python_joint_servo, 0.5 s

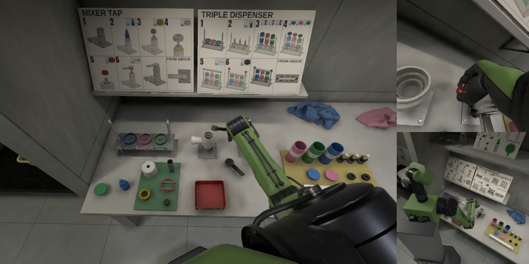R joints 8 24 85 -66 44, 517 -380 76, 0 3 -100, 75 -67 -2, 14, tips 15 32 124, 24 61 126, 6 61 124, -10 43 56. Torso joints 880. Base. Head -25 53. Camera 118 -31 787, 55 -25 -80, -42 -91 0
arm.servo_j([0.145, 0.413, 1.492, -1.159, 0.775])
arm.gripper.move(0.014)
arm.move_thumb(0.015, 0.032, 0.124)
arm.move_index(0.024, 0.061, 0.126)
arm.move_middle(0.006, 0.061, 0.124)
arm.move_ring(-0.010, 0.043, 0.056)
torso.move(0.880)
base.move(0.000, 0.000, 0.000)
head.move(-0.436, 0.924)

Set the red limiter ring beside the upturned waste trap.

arm.servo_j([0.159, 0.361, 1.263, -0.887, 0.617])
arm.gripper.move(0.000)
arm.move_thumb(0.016, 0.042, 0.121)
arm.move_index(0.023, 0.054, 0.123)
arm.move_middle(0.005, 0.057, 0.122)
arm.move_ring(-0.010, 0.042, 0.057)
